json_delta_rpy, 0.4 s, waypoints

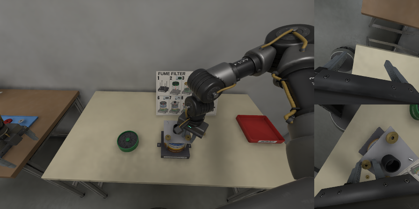R 395 -229 1017, 0 0 -100, 79 61 0, 33. L 501 470 1012, 0 0 -100, 96 -28 0, 110. Base. Camera 130 -19 1520, 70 -17 -69, -24 -97 0

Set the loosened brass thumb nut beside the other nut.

{"right": {"position": {"x": 0.1, "y": -0.1, "z": -0.9}, "rotation": {"roll": 0.5, "pitch": 0.3, "yaw": -58.9}}, "left": {"position": {"x": 0.7, "y": 0.2, "z": 0.6}}, "base": {"forward": 0.0, "left": 0.0, "turn_left": 0.1}}
